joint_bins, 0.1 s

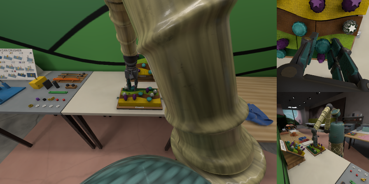R joints 155 -14 -14 119 26 -43 14, 628 -258 111, -1 -1 -100, 66 75 -1, 33. Torso joints 528. Base. Head -28 41. Camera 126 -40 535, 67 -35 -66, -47 -88 0

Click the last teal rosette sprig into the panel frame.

126 128 130 126 128 129 130 50 128 128 128 128 128 128
